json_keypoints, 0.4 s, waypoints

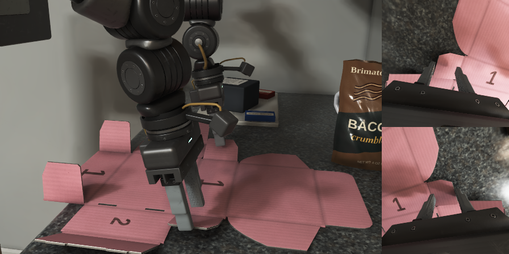R 610 -159 38, 21 8 -97, 7 -100 -7, 50. L 563 160 38, 23 -2 -97, 24 -97 7, 50. Base. Camera 787 -646 333, -32 89 -31, 94 34 0
{"right": {"points": [585.1, -169.2, 155.3, 608.1, -124.6, 40.8, 612.7, -194.4, 36.0]}, "left": {"points": [535.4, 161.6, 155.2, 570.9, 126.1, 40.8, 554.4, 193.5, 35.9]}, "base": [0.0, 0.0, 0.000]}

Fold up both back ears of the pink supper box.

{"right": {"points": [582.7, -178.9, 137.2, 600.0, -122.7, 26.9, 612.9, -190.8, 16.5]}, "left": {"points": [530.3, 170.3, 137.7, 563.3, 121.6, 27.4, 555.4, 189.9, 16.8]}}
